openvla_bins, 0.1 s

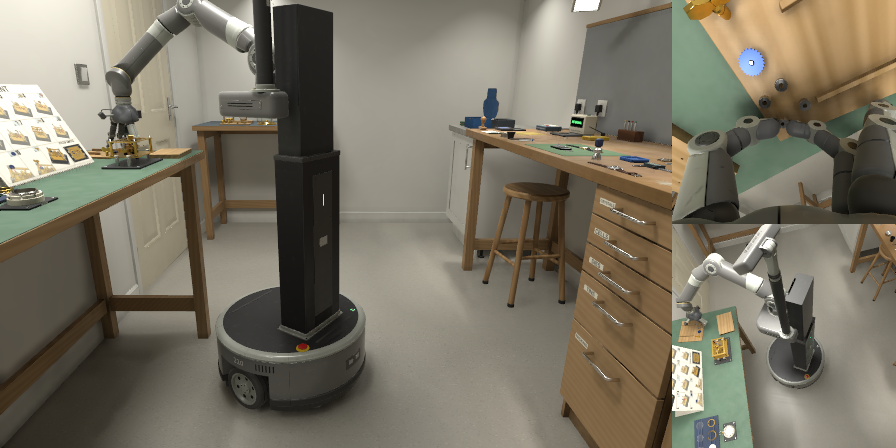R -844 -306 1772, -3 95 32, -76 -23 60, 7, tips 0 -18 158, 30 114 166, 0 13 160, -30 118 162. Base. Camera 1130, 0 -96 -30

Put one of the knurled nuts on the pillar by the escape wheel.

130 123 125 128 128 128 0 128 128 128 128 128 128 128 128 128 128 126 130 128 128 128
